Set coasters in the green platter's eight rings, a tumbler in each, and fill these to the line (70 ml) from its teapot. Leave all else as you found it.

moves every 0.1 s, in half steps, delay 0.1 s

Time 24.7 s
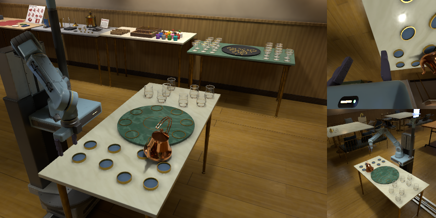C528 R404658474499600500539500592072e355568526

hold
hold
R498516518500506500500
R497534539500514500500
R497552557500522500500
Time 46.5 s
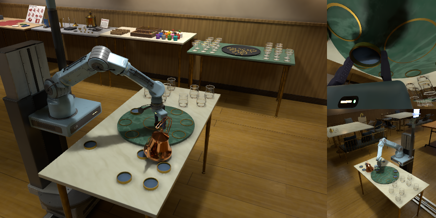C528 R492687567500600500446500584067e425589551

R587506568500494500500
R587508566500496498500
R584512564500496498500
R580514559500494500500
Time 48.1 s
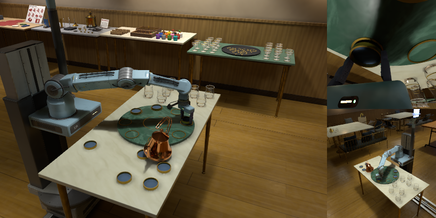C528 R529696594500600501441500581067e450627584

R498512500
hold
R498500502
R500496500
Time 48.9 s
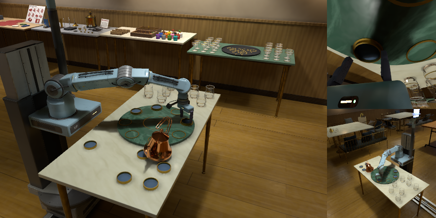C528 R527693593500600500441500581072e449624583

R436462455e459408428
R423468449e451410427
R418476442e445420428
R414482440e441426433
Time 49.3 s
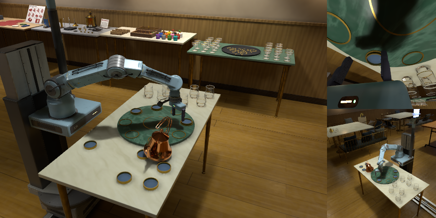C528 R513685583500600500441500581072e441605568

R414486440e442436441
R416488438e441442445
R418488436e439450449
R420490435e438454453
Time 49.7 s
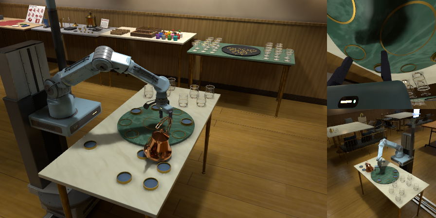C528 R494682570500600500441500581072e428591555

R421492431e438460453
R424492427e438466455
R428494422e438472457
R434494419e443478459
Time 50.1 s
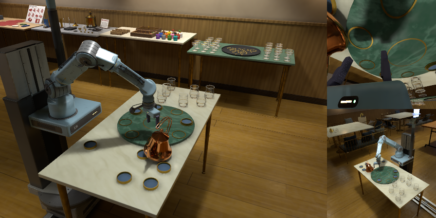C528 R477680554500600501441500581072e414582545

R439494415e445482458
R445498412498500500500e447490460
R450500407
R458502404
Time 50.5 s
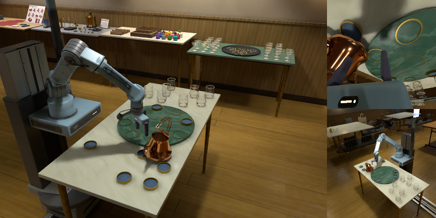C528 R464680536500600500441500581072e402578536

R465504399
R477510396
R491514396
R505520397
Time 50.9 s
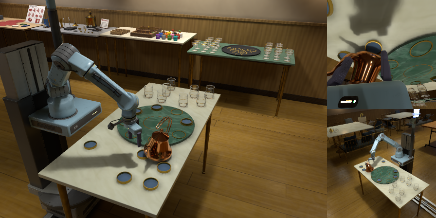C528 R458681511500600500441500580072e393583525

R520524401
R535528405
R545530410
R552532415
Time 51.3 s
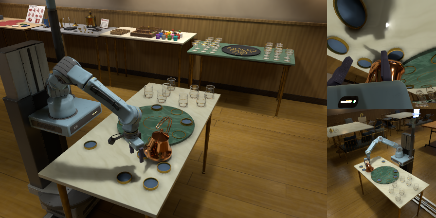C528 R463686493500600501441500581072e396593519

R553532425
R550530431
R543526442
R537522453
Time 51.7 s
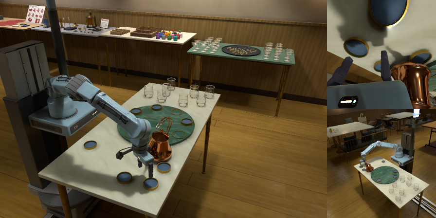C528 R474693477500600501441499581072e407612516

R528518464
hold
R503502494
hold
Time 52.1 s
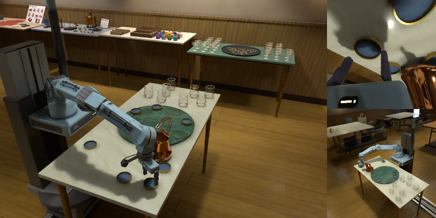C528 R478696471500600500441500580072e415626518

hold
hold
hold
R502518502
R502536502
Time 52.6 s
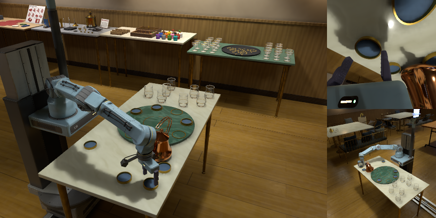C528 R478696470500600500441500581072e415626518

R500540502
R500530500
R500516500
hold
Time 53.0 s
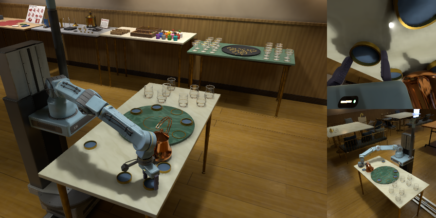C528 R478703471500600500441500581072e415630517

hold
R500500500500500500490
hold
hold
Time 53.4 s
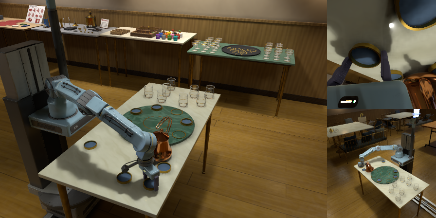C528 R478703471500600500441500581072e415631517

hold
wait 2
R498496502500500500490
R495478507
R488458514e474448489
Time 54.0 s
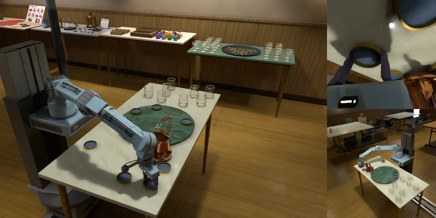C528 R478703471500600500441500581068e415630517

R475452529
R463456541500502500500
R456460554
R450462565500504500500
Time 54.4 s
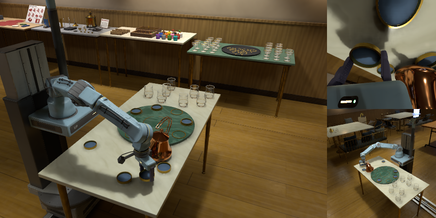C528 R473695477500600500441500581067e408615515

R445464575502504500500
R452466588502504500500
R466470599500506500500
R483474605500506502500e486438536
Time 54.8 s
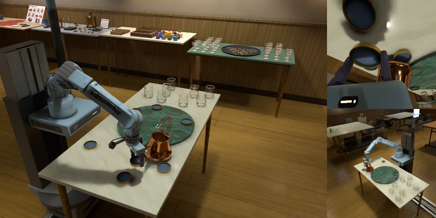C528 R463687492501600500443500582067e397595518

R495478607502506502500
R507484608502508502500
R517486609500508500500
R525490608500508500500
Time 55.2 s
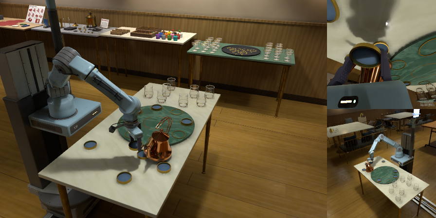C528 R461682515500600500448500585067e396583526

R533492603500508500500
R544496599500508500500e543496541
R554500592502508500500
R567508583502508500500
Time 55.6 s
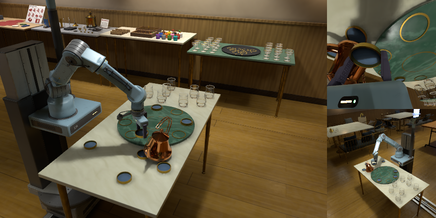C528 R468680538500600500453500588067e404579537

R577512571500506500500
R588518560500506500500
R594520547500506500500
R599526536500506500500
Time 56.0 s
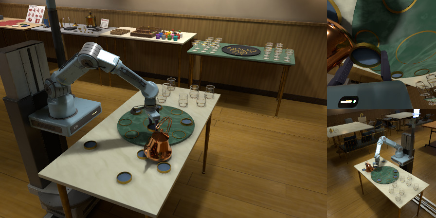C528 R484683553500600500458500591067e418585545

R600526528500504498500
R600528524500504498500
R591526521500504498500
R570522516
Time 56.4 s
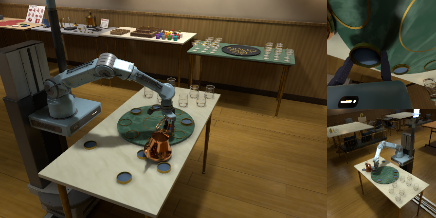C528 R506688560500600500461499592067e433601554

R546514511500502500500
R523506505
hold
hold
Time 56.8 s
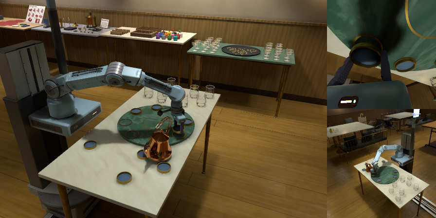C528 R517692563500600501463499593067e441612560

hold
R500518496
R497536494
R498536496
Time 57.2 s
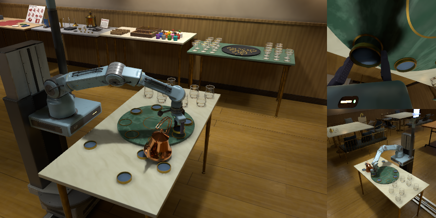C528 R517693563500600501463500593067e441613560

R498524500498500500510
R500512502
R500504504
hold
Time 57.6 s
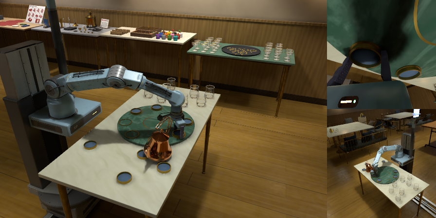C528 R516699562500600500463500593072e442616560

R498496500
R494478499e491484489
R484460498502502500500
R455456495
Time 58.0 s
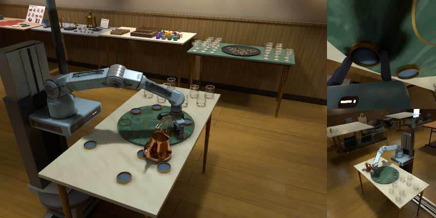C528 R516697563500600500463500593072e441614559

R426464491500504500500
R406472487
R398482486500504500500
R399488478500506500500
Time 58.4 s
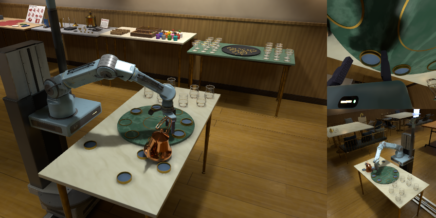C528 R502689561500600500465500594072e431598553

R401490466500506500500
R408494453500508502500
R414498442500508502500e441466459
R423502429500508500500
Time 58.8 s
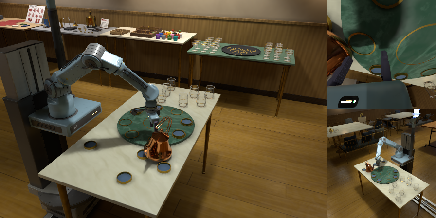C528 R480687554500600500470500595072e418584546

R430504420500510500500
R441506413500510502500
R450508407500508502500
R460510404500508500500
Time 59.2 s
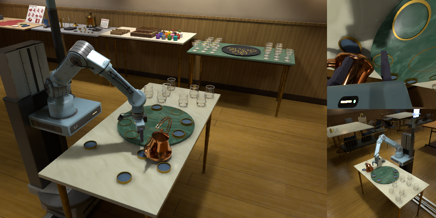C528 R465688537500600500476500597072e406580537

R466512401500508500500
R473514398500506500500e466528450
R479516396500506500500
R483516397500506500500
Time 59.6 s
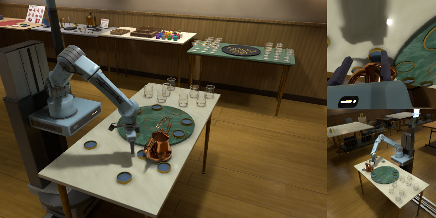C528 R457690516500600500482500598072e398584527

R487516397500506500500
R490516401500506500500
R493516406498506500500
R493512426
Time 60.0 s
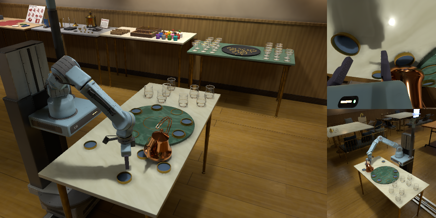C528 R454694494500600501486499599072e394593518

R496510448500502500500
R497504472
hold
R500500500
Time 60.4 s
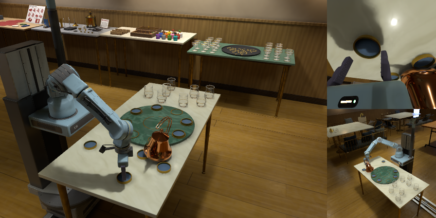C528 R453696482500600501488499599072e394599514

hold
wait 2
R500500502
hold
hold
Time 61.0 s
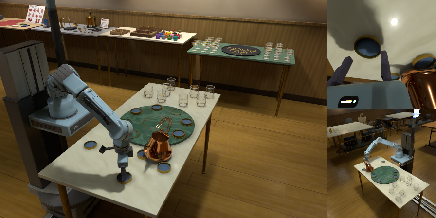C528 R453696482500600501488499599072e394599514

hold
R498516502
R496532502
R496538502
R498530500e497518490
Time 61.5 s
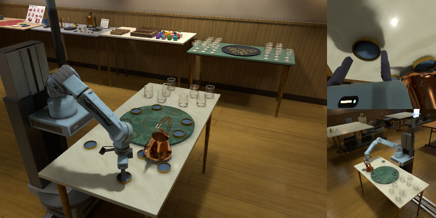C528 R453699482500600501488499599072e394601513

R500516500
hold
hold
R500500500498500500490
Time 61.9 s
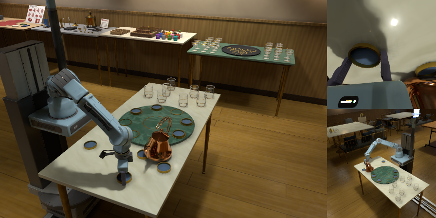C528 R453703483500600501488499599072e394603512

hold
hold
hold
R500500498502500500492
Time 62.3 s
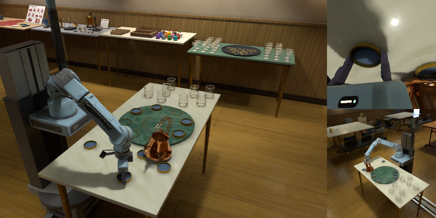C528 R453703483500600500488500599067e395603512

hold
R500496502
R501480510500500500504
R505462522
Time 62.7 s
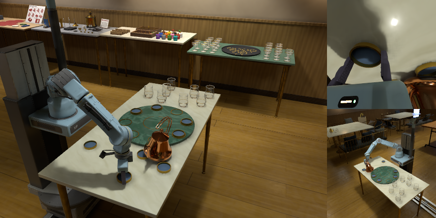C528 R453703483500600501488499599066e394603512

R510454549
R517454576
R519458590
R520464598
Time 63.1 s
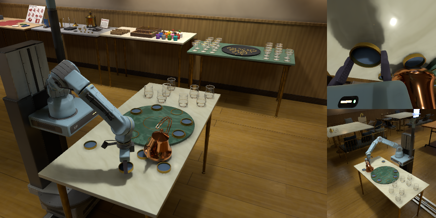C528 R455694492500600500488500599066e395594517

R520472598
R522474600e517462542
R527476602e519470542
R528482599
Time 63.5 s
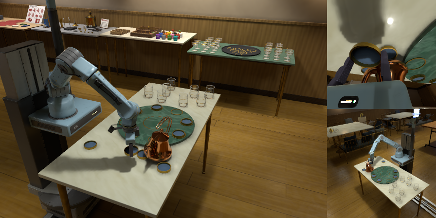C528 R459687514500600500488500599066e399584527

R532486599
R534488597
R536494598
R538498598
